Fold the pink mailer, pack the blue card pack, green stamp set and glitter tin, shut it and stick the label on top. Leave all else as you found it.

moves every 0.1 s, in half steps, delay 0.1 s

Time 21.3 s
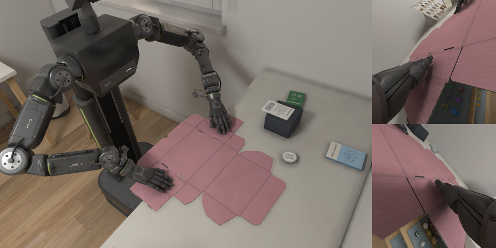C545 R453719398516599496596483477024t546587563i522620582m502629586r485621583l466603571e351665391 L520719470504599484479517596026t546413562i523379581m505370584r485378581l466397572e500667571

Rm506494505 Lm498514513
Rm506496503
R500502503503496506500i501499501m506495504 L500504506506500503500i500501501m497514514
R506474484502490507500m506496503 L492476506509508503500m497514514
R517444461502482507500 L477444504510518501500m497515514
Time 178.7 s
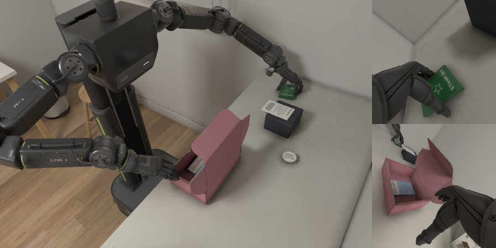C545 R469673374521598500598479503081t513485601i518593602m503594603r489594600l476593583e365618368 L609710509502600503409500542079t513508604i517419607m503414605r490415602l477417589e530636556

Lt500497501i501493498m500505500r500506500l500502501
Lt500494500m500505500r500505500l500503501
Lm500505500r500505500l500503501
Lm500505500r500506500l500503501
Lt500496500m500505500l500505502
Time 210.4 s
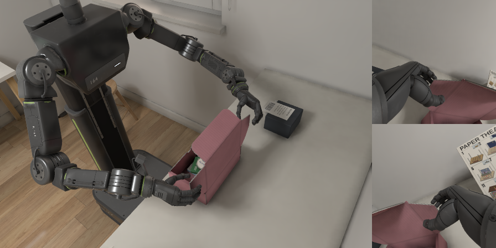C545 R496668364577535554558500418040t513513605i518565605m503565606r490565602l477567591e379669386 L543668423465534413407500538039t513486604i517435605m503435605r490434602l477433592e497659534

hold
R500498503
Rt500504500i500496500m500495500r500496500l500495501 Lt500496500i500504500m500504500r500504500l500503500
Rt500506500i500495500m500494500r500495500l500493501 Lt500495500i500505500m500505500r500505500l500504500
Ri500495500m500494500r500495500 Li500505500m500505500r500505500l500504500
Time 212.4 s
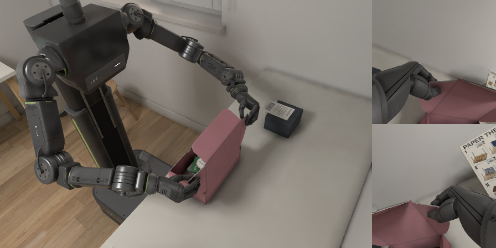C545 R497668365577535554558500418000t514533604i518543605m504543605r489543603l477542592e381669387 L542668422465534413407500538000t513468604i517459605m504457604r490457602l476456592e497659533

Rr501494497l501499499 Lt504467481i498521489m500508496l501503499
Rt504533480m499490494r502494497l501499499 Lr500503499l501503499
Rl500499500
hold
hold
R496500504500514500500 L493500502500486500500
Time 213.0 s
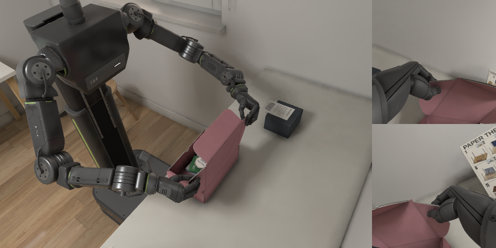C545 R497668365577535554558500418000t514533604i517543605m505543605r490542602l477542592e381669387 L542668422465534413407500538000t513468604i518459605m503458604r490458601l476458592e497659533

R496500507500528500500 L489498503500470500500
R493498510501538499500 L485498505500460500500
R495498509501540499500 L485498505500454500500
R496500507503540500500 L486498503499454501500
R496500507503540500500e536538587 L489498503499454501500
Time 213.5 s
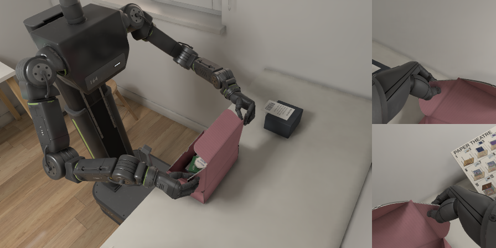C545 R496668366587534536539499408000t514533604i517543605m505543605r490542602l477542592e384678401 L540668422486535407401500516000t513468604i518459605m503458604r490458601l476458592e484672528

R495500509503542500500e533528581 L487500504499454501500e411558434
R495500509500542500500t503533480m500491495l501498499e531522574 L486500506500454500500e412548432
R493500513500540500500e528516569 L483500506500458500500e422536439
R493500516501538499500i499484492e525514563 L482500505500462500500m501506497l502503499e437526450
R492500520503534500500e521510556 L480500503499464501500e450516463
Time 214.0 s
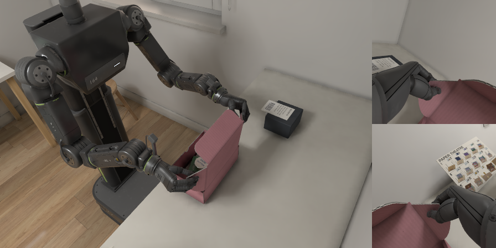C545 R496668367593535509510499401000t514532604i517542604m507542605r490542603l477544593e390683417 L538667423516535408401500483000t513469604i518459605m503458604r490458601l476457592e466682516

R492500523503532500500i499485493m497490495e518506551 L476500502499468501500e460512470
R495502526503528500500e518504548 L473500499499472501500e464508471
R498500528501526499500e519504549 L472500495500474500500e464508471
R501500531501524499500e524502548 L472500492500476500500e465506467
R505500532500522500500e526498545 L471500486499476501500e470502465
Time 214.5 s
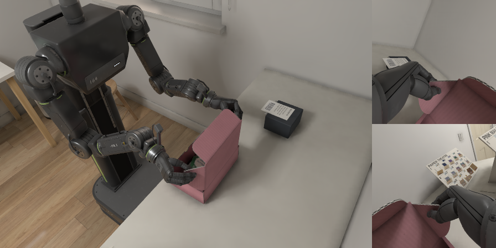C545 R494667371593534488488499401000t513533604i517542605m507542605r490542603l477543592e393685427 L534667424536535413408501462000t513468604i518459605m504458604r490457602l477457592e458684510

R509500531503524500500e529496536 L473500482497476500500e480500464
R510500530501526499500e527494526 L473500479497474500500e487496465
R505504530500522497500e517496519 L471502486499478499500i497522488l499501499e490498476
R498508531499516496500i499484491m497488493r501495497l499500500e500500514 L470506496496484499500e491500495
R485512533498508493500e477506500 L466512506494492497500e496504518
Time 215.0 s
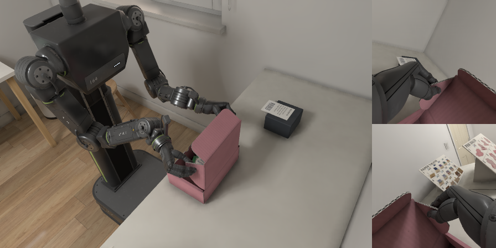C545 R495668376590534471469499405000t514533604i517543605m507543605r490541602l478541591e397684433 L529668422552534422417500445000t514468604i518458606m504458604r490459601l477460591e454684504

R477518533500502492500e460510487 L464518515493498496500e505506538
R472524532498498490500e450510477 L464522518491502495500e509506551
R474528530498496490500e449508473 L464526518491502495500e501506548
R475532529498496490500e449506470 L465530516491504495500t504469482l501500500
R475536529500496492500t503533481i498484493l500499500e453504471 L466534515493504496500
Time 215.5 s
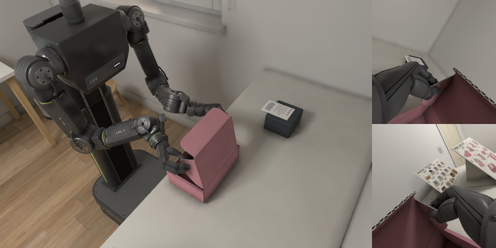C545 R489671382591526467466499406000t514533604i518544605m506544606r490542602l477541591e387686429 L523671426556526422419500442000t514468604i518458606m504457605r490458601l477460591e454685514

R476538527498496493500e456504482 L469538515493504496500
R479542524498496493500e462504496 L471540513493504496500
R481544523498496493500t504532481i499483491r501492496e465502505 L472542512493504496500
R483544520501496493500m498485491l500499500 L478542509494504497500
R490534513 L483532503
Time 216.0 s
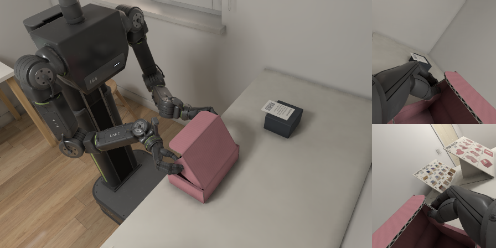C545 R483678386592518466466499406000t513534604i517544605m506545606r489543603l477540591e378687428 L517679430557518420419500442000t513468604i518457606m504457605r490458601l477460591e449686521

R497522509 L490518499
Rm500487493r502491495
hold
Rm501489495
Rm502492496 Lt504469483m500509495
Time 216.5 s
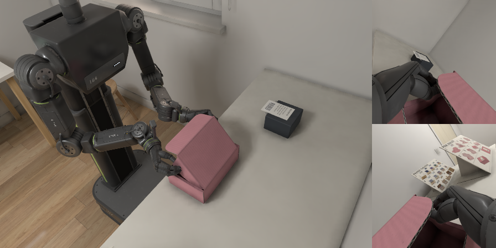C545 R482681387593516466466499406000t513534604i517544605m501544606r490542602l477539591e377687429 L515681431557516420419500442000t513467604i518457606m504456605r490457602l477460591e448686522

Rt502522490i500489495m501495498r501495497
Rt500505498i500497499m498498499r500499499
Rt500499500i499500500m499500500r500501500l500501500 Li497524487
Rt499499500i499501500m499501500r500501500l500502500
R503504500501498501500t499498500i499501500m500502500r500502500l500503500
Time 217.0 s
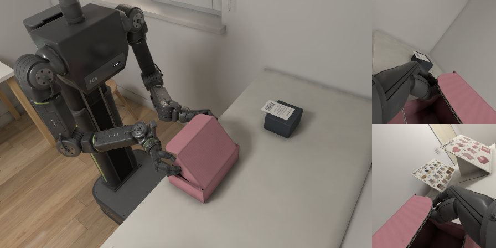C545 R482681388593517467467500406001t514532604i517546606m501545606r490543602l477539591e377687429 L515681431557517420419500442000t513468604i518458606m504457605r490457602l477460591e448686522

Ri500502499m500503499r500503500l500503500
R501502501t499493500i499506500m499509500r500508500l499509500
Rt500488500i500513499m500512499r500512501l499517501
Ri500515499m502515499r499515500
Rt500493500i500510499m502507499r500510499 L497504497501502501500
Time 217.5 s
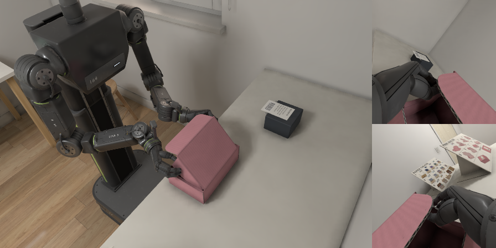C545 R483682388593517468467500406020t513523604i517556605m501556606r489554603l476553592e377687429 L515681431557517420418500442000t513468604i518458606m504457605r490457602l477460591e448686522

Ri500502500m502502500r500505499l500506499 L497504497
Rr501501500l500504499
R490498504i501497501
R471500519r500499500
R448498528
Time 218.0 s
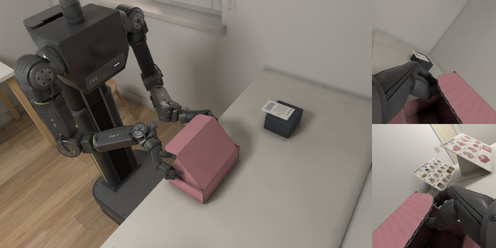C545 R482682388593517468467500406029t513519604i518560605m503560605r490561602l477562591e375687429 L515681431557516420419500442000t513468604i518458605m504457605r490458601l477460591e448686521

R431498528
R427494513
R428494489e429490487
R433490472e433486472
R441486463496496501500e437482462
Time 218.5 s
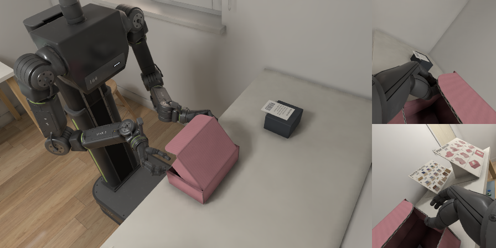C545 R468681391593518468467500405029t513519604i518560605m503560605r489560602l477562591e360685429 L515681431557516420419500442000t513468604i518458605m504457605r490458601l477460591e448686521

R453480468490490507500t500499500i500502500m500501500r500501500l500502500
R474472486478476515500
R494462503468466522500t500498500i500502500m500502500r500502500l500503500
R507458513464458526500r500502500 Lt505469483
R510456515462456528500t500497500i500502500m500502500r500503500l500502500e473458401
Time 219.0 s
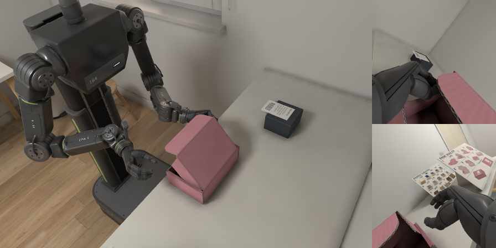C545 R461675387595523480483484403032t513517604i518562605m503562605r489562602l477564591e349680416 L515681431557516420419501442000t513468604i518458605m504457605r490458601l477460591e448686521

R510454515462454528500t500498500r500502500e478450393
R512456517462454528500e484442390
R516456518462454528500e495436393
R520460519461456526500e507430395
R523464522462456528500
